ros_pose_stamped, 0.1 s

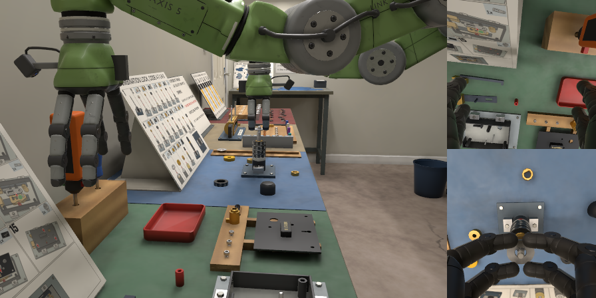R 429 -143 117, -2 0 -100, -48 88 1, 4, tips 19 -11 130, 18 9 130, -18 9 130, -18 -11 130. L 345 435 178, 0 0 -100, 54 -84 0, 126, tips 18 74 147, 18 -74 147, -18 -74 147, -18 74 147. Base. Camera -80 744 306, 56 -80 -23, -82 -58 -1
right_pose: {position: {x: 0.4289, y: -0.1433, z: 0.1174}, orientation: {x: 0.246, y: -0.969, z: -0.001, w: 0.008}}
right_gripper: {position: 0.0040}
right_thumb: {thumb_x: 0.0188, thumb_y: -0.0108, thumb_z: 0.1300}
right_index: {index_x: 0.0184, index_y: 0.0091, index_z: 0.1302}
right_middle: {middle_x: -0.0184, middle_y: 0.0092, middle_z: 0.1304}
right_ring: {ring_x: -0.0184, ring_y: -0.0106, ring_z: 0.1304}
left_pose: {position: {x: 0.3448, y: 0.4354, z: 0.1776}, orientation: {x: 0.959, y: 0.283, z: -0.001, w: 0.000}}
left_gripper: {position: 0.1261}
left_thumb: {thumb_x: 0.0184, thumb_y: 0.0740, thumb_z: 0.1466}
left_index: {index_x: 0.0184, index_y: -0.0741, index_z: 0.1465}
left_middle: {middle_x: -0.0184, middle_y: -0.0741, middle_z: 0.1465}
left_ring: {ring_x: -0.0184, ring_y: 0.0741, ring_z: 0.1465}
base: {forward: 0.0000, left: 0.0000, turn_left: 0.000}

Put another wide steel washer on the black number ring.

right_pose: {position: {x: 0.4281, y: -0.1436, z: 0.1049}, orientation: {x: 0.246, y: -0.969, z: -0.001, w: 0.006}}
right_gripper: {position: 0.0000}
right_thumb: {thumb_x: 0.0188, thumb_y: -0.0096, thumb_z: 0.1294}
right_index: {index_x: 0.0184, index_y: 0.0059, index_z: 0.1285}
right_middle: {middle_x: -0.0184, middle_y: 0.0061, middle_z: 0.1288}
right_ring: {ring_x: -0.0184, ring_y: -0.0062, ring_z: 0.1283}
left_pose: {position: {x: 0.3444, y: 0.4354, z: 0.1777}, orientation: {x: 0.959, y: 0.283, z: -0.001, w: 0.000}}
base: {forward: 0.0000, left: -0.0001, turn_left: 0.000}
